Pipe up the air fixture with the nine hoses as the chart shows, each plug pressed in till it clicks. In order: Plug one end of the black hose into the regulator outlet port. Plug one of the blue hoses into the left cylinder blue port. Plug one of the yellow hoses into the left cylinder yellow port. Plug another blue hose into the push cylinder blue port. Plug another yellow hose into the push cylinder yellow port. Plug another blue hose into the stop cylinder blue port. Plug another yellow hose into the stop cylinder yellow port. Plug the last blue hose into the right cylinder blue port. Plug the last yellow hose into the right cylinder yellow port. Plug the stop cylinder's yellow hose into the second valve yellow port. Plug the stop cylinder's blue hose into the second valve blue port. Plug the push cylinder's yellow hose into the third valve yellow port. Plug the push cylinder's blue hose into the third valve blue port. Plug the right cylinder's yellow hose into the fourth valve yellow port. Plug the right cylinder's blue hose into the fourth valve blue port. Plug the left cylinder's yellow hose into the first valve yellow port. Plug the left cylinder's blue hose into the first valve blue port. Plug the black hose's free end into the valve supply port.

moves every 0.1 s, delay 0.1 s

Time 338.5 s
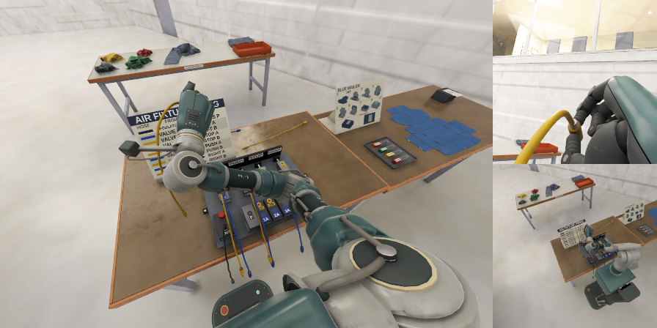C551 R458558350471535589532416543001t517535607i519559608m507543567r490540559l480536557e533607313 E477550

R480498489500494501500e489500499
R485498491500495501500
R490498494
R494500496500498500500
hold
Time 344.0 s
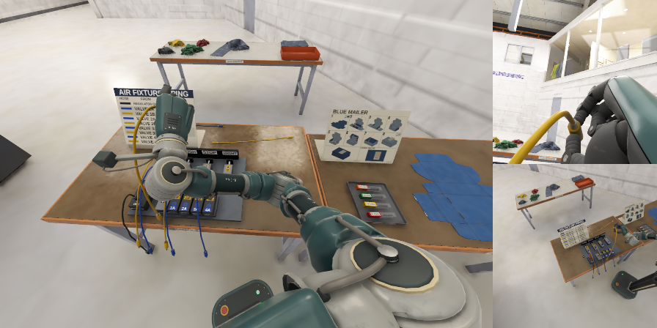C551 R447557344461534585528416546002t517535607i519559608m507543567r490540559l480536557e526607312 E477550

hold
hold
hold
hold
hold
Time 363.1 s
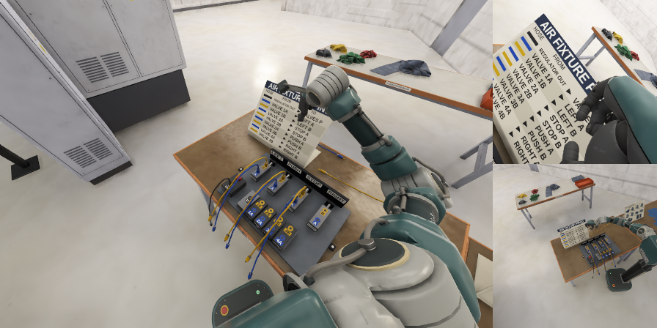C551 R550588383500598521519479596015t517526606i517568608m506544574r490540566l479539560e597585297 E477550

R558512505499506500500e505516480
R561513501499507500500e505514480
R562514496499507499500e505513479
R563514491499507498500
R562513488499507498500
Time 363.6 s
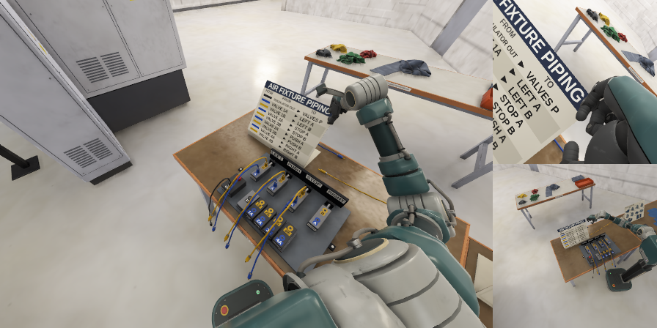C551 R582596386501598519530482594015t517526606i517568608m506544574r490540566l479539560e600593286 E477550

R559513485499507498500
R555511482499507498500
R550510481499506497500e505504482
R545508481498505497500e506501484
R538506482499505497500e505500487
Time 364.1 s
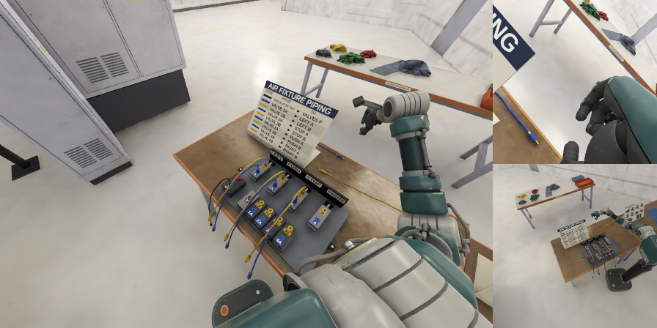C551 R613603379506598516541482590015t517526606i517568608m506544574r490540566l479539560e602597275 E477550

R531505484499504498500e503501489
R523504486499503498500e503500492
R515502490
R508500494500502499500
hold
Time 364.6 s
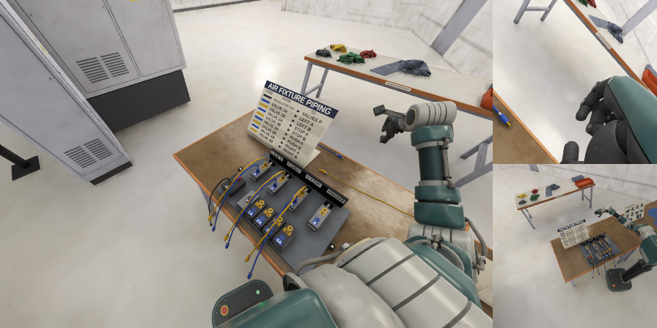C551 R629606372511598514545483587015t517526606i517568608m506544574r490540566l479539560e604598269 E477550

hold
hold
hold
hold
R499503499e501503501
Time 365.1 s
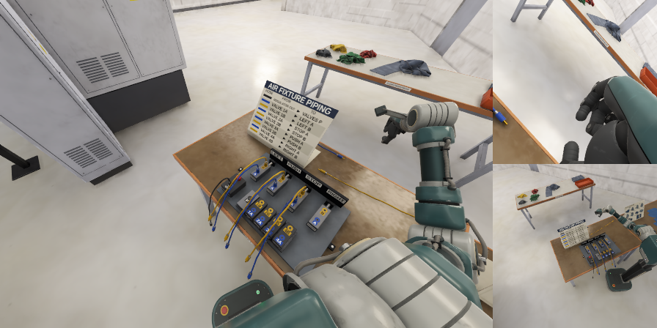C551 R630606371511598514546483587015t517526606i517568608m506544574r490540566l479539560e604598269 E477550

R499510499e501510501
R499518499e500517501
R499522499e499521500
R499525498e499523500
R499524498e499523500
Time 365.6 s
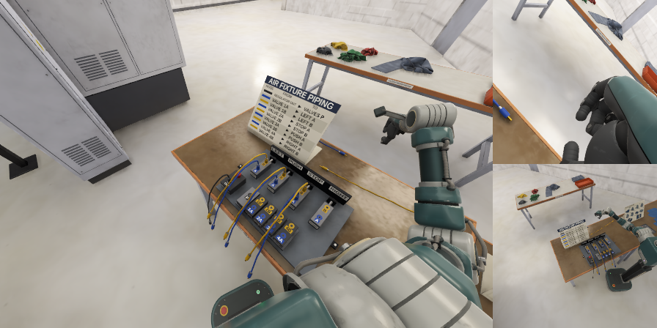C551 R630607371511598514546483587015t517526606i517568608m506544574r490540566l479539560e604597269 E477550

R499522499e500521501
R499519499e500520501
R499519499e500520501
R499519498e500520501
R499519498e501519501
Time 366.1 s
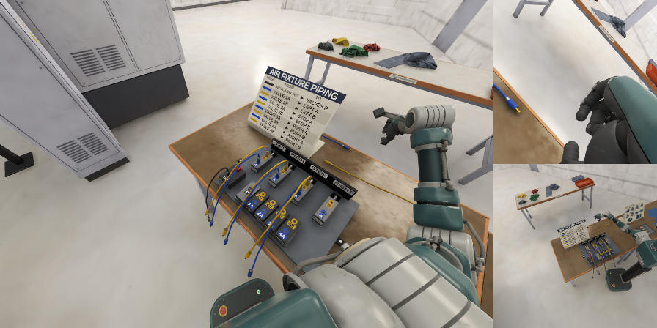C551 R630607371511598514546483587015t517526606i517568608m506544574r490540566l479539560e604598269 E477550

R499519499e501519501
R499520499e500520501
R500520499e500520501
R500518499e500519502
R499513499e501517502
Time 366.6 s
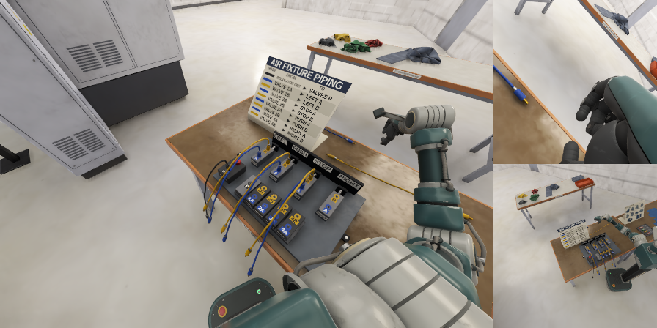C551 R631607371511598514546483587015t517526606i517568608m506544574r490540566l479539560e604598269 E477550

R499506499e502510502
Re501503501
R499499498
hold
hold
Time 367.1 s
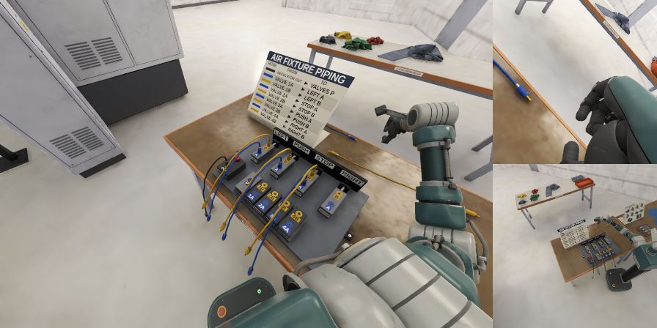C551 R630605371511598514546483587015t517526606i517568608m506544574r490540566l479539560e604598269 E477550

R500501502
R503510516
R506519531
R507525538
R507525538
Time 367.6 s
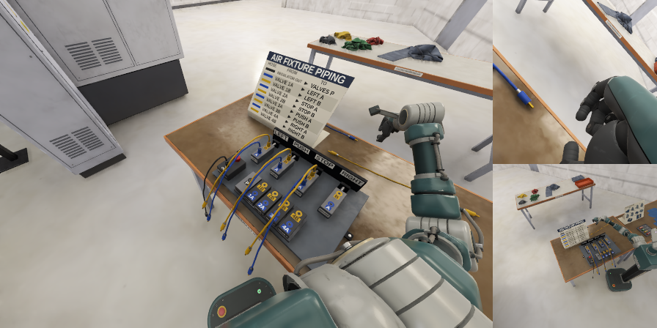C551 R632611381511599513546483587015t517526606i517568608m506544574r490540566l479539560e604596274 E477550

R505526537
R502528535
R498532532
R495532528
R495520517
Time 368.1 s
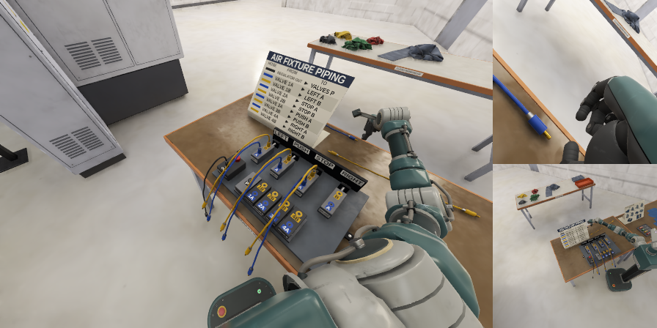C551 R633628400511599513546484587015t517526606i517568608m506544574r490540566l479539560e598591290 E477550

hold
hold
hold
hold
hold
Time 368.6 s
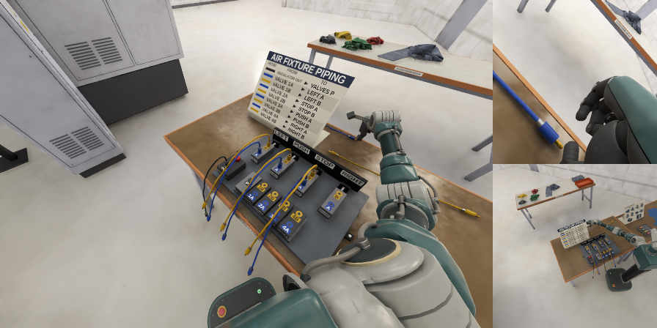C551 R633631403511598514546483587015t517526606i517568608m506544574r490540566l479539560e595591295 E477550

R496513507499502500500
R494525513498504501500
R494519510
R497505502
hold
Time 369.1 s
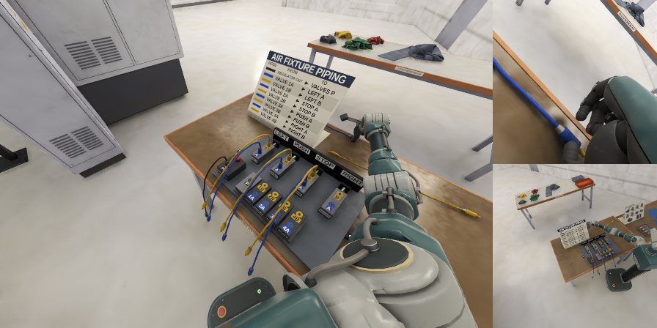C551 R631638407510599511549485586015t517526606i517568608m506544574r490540566l479539560e589591301 E477550

hold
hold
hold
hold
R498498498
hold
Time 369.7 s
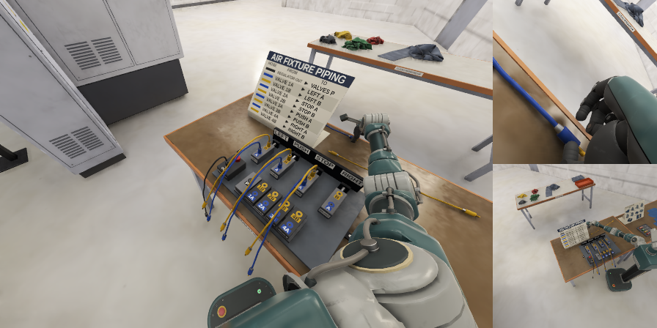C551 R631638407511599512549485586015t517526606i517568608m506544574r490540566l479539560e589591301 E477550

hold
hold
R502507498
R504514498
R502513499
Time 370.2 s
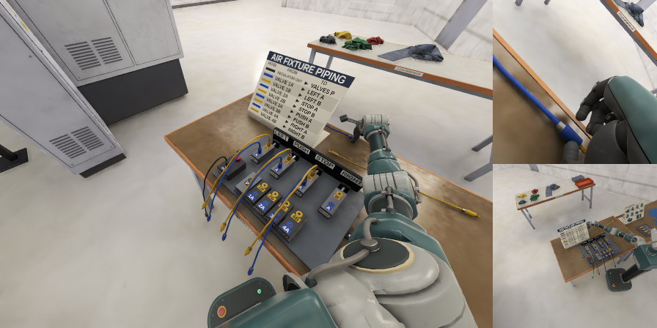C551 R632640408511599511549485586015t517526606i517568608m506544574r490540566l479539560e588591302 E477550

R500509498
R500510498
Rt501499502
R500509498
Rt501498503
